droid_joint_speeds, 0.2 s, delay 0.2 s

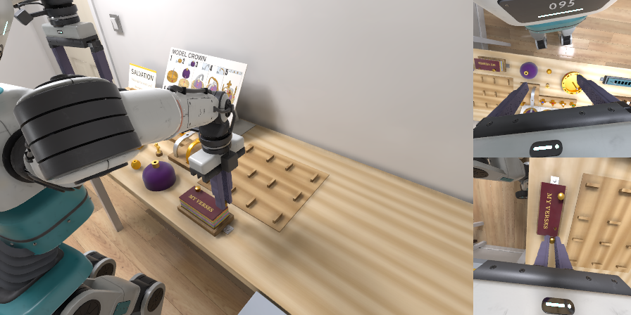R joints 31 130 -43 130 114 -67 116, 241 -459 80, -1 -1 -100, 96 -27 0, 14. L joints 133 6 -85 88 -47 98 -92, 303 -40 297, 0 0 -100, 0 100 0, 128. Torso joints 303. Base. Camera -169 -718 580, 71 37 -60, 42 -90 -6

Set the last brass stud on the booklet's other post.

[-0.04, -0.03, 0.08, 0.03, -0.01, -0.01, 0.08, 0.93, 0.00, 0.00, 0.00, 0.00, 0.00, 0.00, 0.00, 0.00, 0.000, 0.000, 0.000, 0.00]
